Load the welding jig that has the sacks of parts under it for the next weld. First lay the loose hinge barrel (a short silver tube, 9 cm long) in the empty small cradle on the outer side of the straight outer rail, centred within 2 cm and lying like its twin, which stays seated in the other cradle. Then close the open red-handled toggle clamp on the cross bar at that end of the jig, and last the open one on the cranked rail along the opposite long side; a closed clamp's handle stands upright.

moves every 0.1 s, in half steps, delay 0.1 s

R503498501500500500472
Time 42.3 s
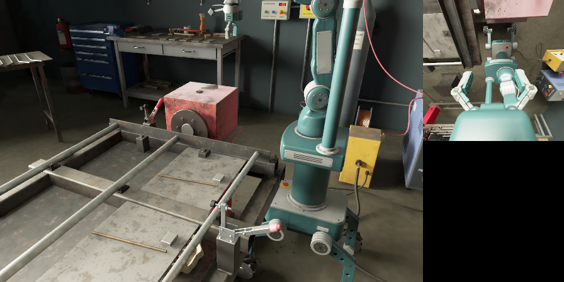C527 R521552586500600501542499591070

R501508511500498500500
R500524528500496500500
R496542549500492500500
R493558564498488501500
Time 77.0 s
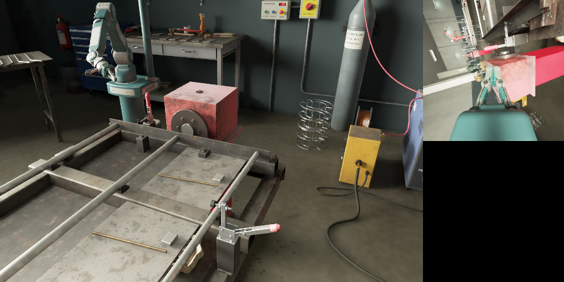C527 R378605631566534433476594525000

B434501502
B438501502
B442501502
B446501501
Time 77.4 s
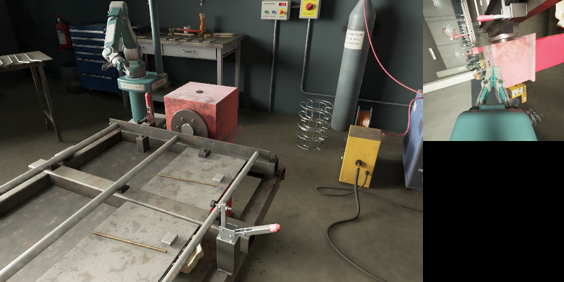C527 R390605656566534433476594524000

B451500501
B457500501
B464500501
B470501501
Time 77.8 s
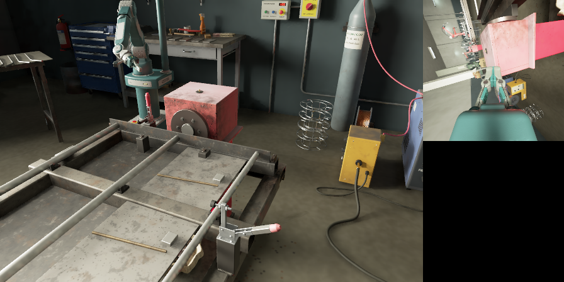C527 R398605675566534433476594524000

B477501501
B484500501
B492500500
hold
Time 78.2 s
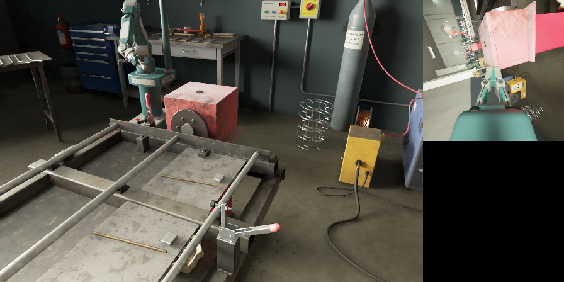C527 R402605683566534434476594524000

B500503500
B500507499
B500511498
B499514498
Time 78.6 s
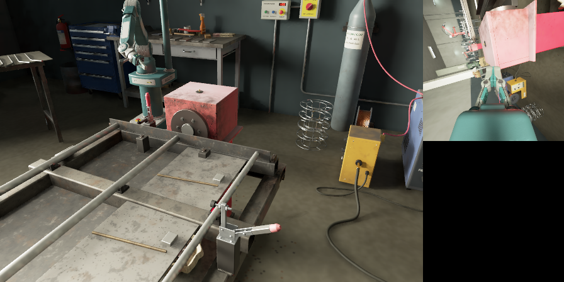C527 R403605683566534433476594524000

B499517498
B498520497
B498524496
B498527495
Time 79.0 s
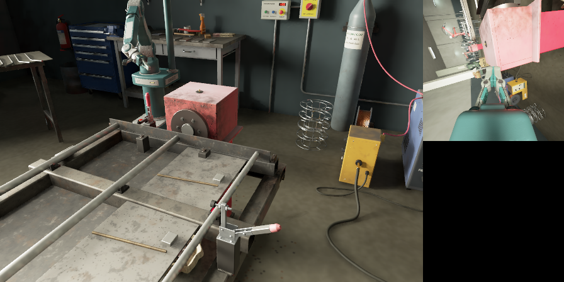C527 R409605680566534433476594525000

B498531495
B498534495
B497537494
B497540494
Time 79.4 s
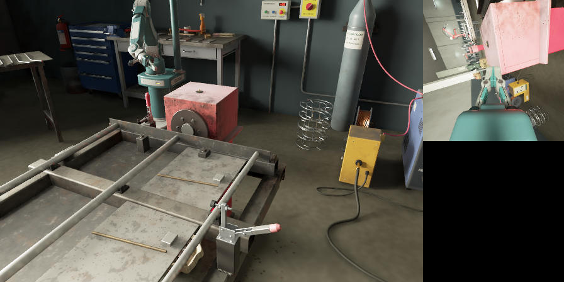C527 R420605675565534432477594525000

B497542493
B497545493
B496548492
B496552492
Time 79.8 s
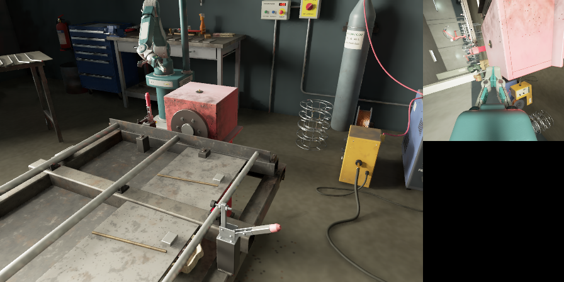C527 R434605669563534431477594525000

B496554492
B496557491
B496559490
B496561490
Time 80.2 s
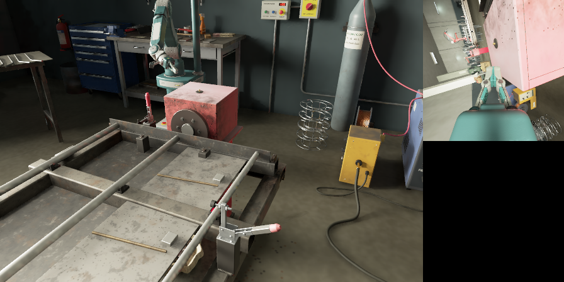C527 R452605660561534429478594526000

B496563490
B496565490
B495567490
B495568489
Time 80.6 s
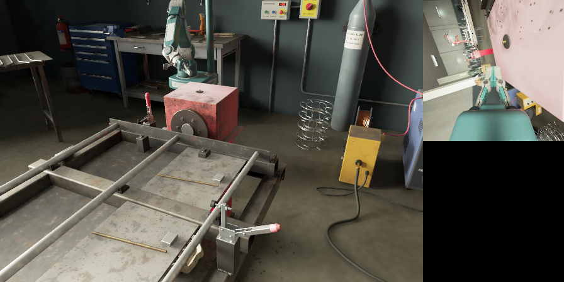C527 R472605648559534427479594527000

B495570489
B496572489
B495573488
B495574488
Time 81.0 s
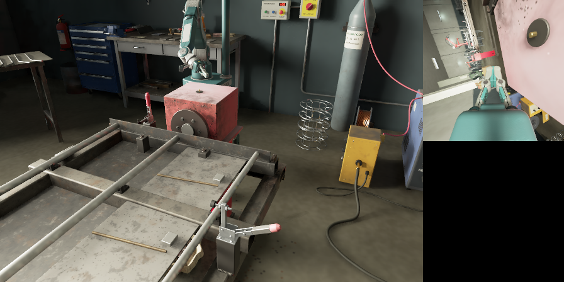C527 R494605635557534425479594527000

B495575488
B495576488
B495577488
B495577488
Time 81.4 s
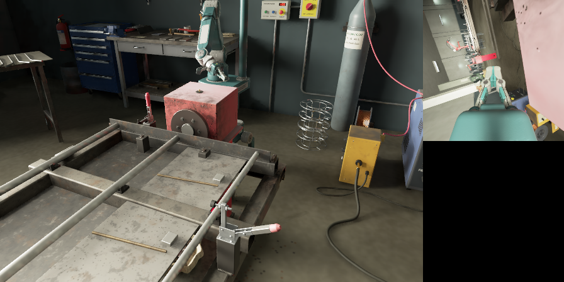C527 R517605621554534423480594528000

B495577488
B495577488
B494578488
B495578488
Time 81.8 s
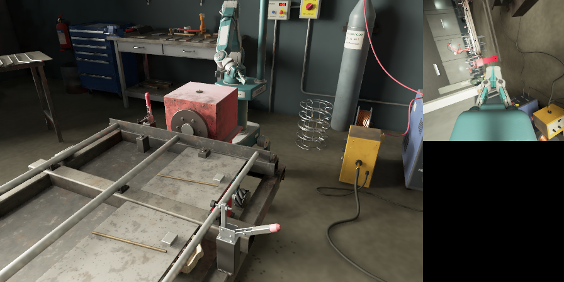C527 R540605604551534421481594529000

B495577487
B495577487
B495576488
B495575488
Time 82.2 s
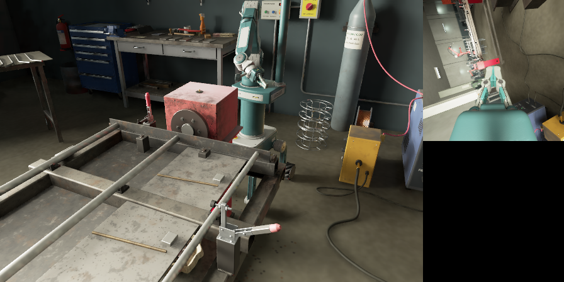C527 R563605588548534419482594530000

B495574488
B495574489
B495573489
B495571489
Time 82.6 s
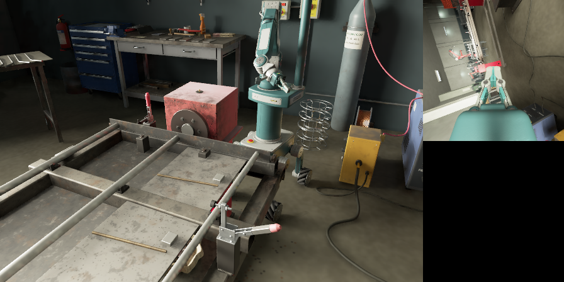C527 R584605571545534418484594530000

B495569489
B495568489
B496566489
B496564490
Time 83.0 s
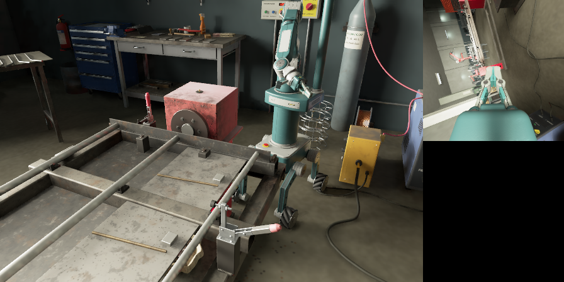C527 R603605554543534416485594531000

B496562490
B496560490
B496557491
B496555492
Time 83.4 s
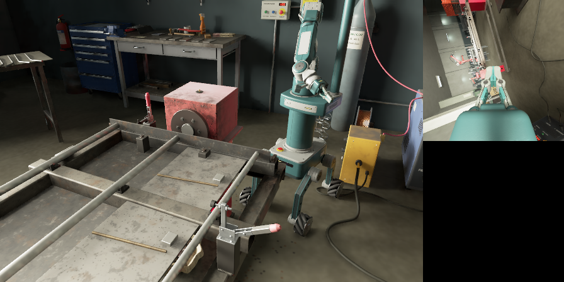C527 R619605539540534415485594531000

B496553492
B496550492
B497547492
B497544493
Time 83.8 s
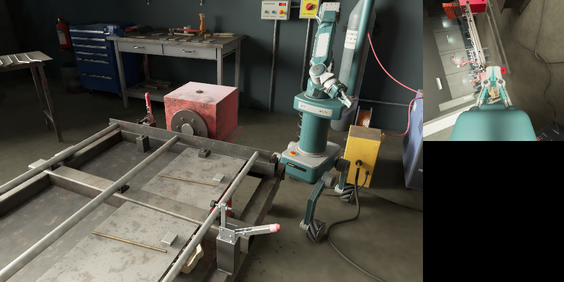C527 R633605526538534414486594531000

B497541494
B497539494
B497536494
B498533495
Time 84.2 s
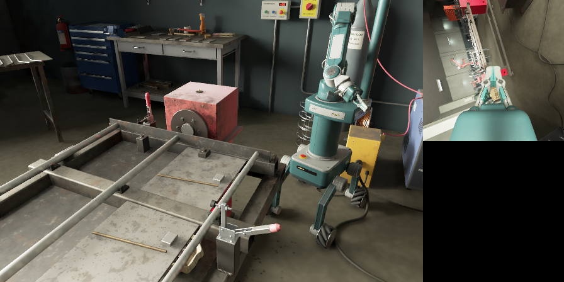C527 R643605516536534413487594532000

B498529495
B498525496
B498522497
B498519497
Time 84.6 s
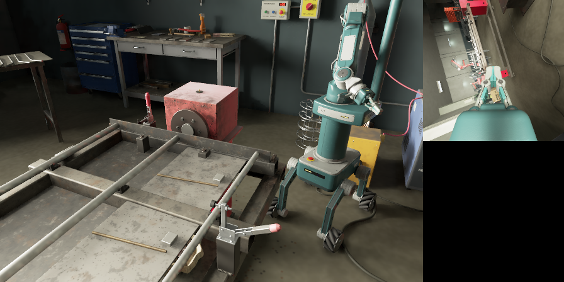C527 R650605508535534413487594532000

B499515497
B499512498
B500508499
B500505499
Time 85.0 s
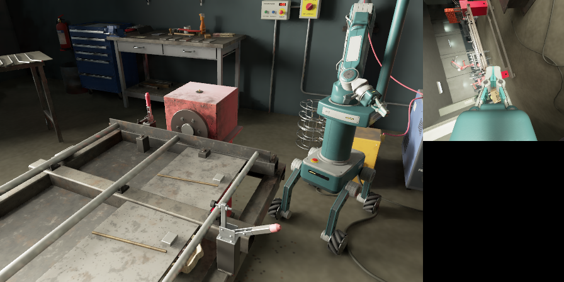C527 R654605504535534413487594532000

hold
B503503498
B509508495
B515514491
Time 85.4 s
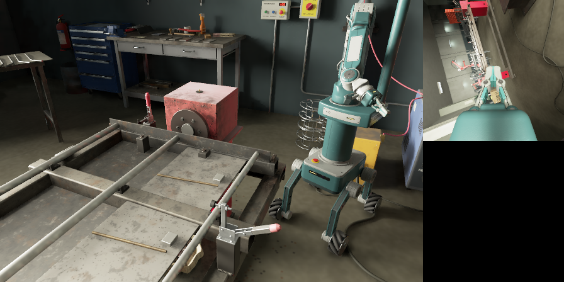C527 R653605503534534412488594532000

B521520487
B526525483
B531529480
B535532478
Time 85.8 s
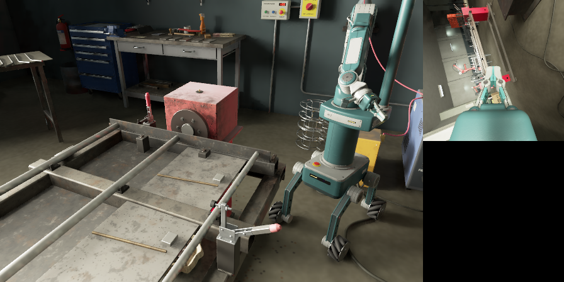C527 R646605492530534411489594532000

B539535475
B543539473
B547542471
B550544469
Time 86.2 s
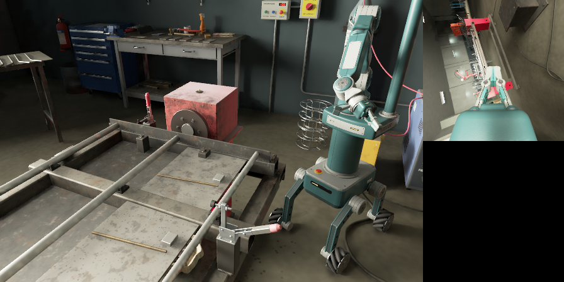C527 R631605472524534409492594533000

B552546467
B553548466
B553549466
B554548466
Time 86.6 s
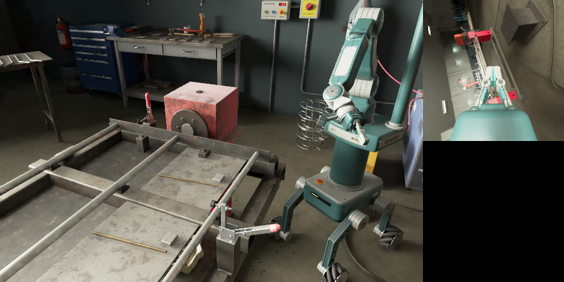C527 R610605449515534407495594534000

B554548466
B553547466
B551546468
B549544469
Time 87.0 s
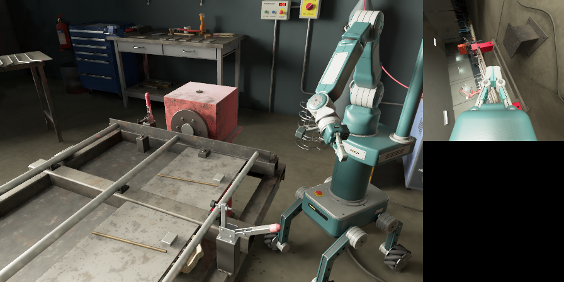C527 R586605427505534406498594534000

B546542471
B543539473
B539535475
B534531478
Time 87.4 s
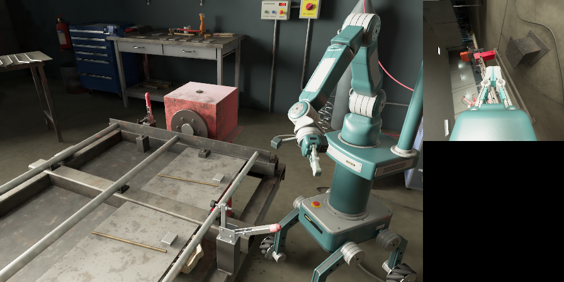C527 R564605411497534406501594534000

B529527481
B524523484
B519518488
B514513491
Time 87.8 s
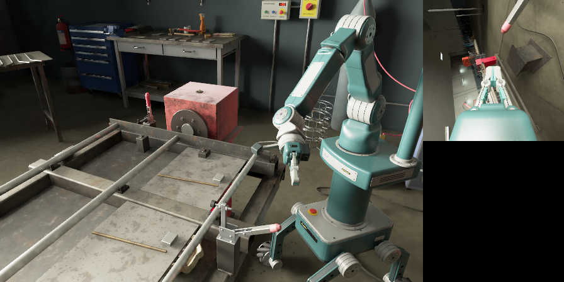C527 R549605402492534406503594534000

B508508495
hold
hold
hold
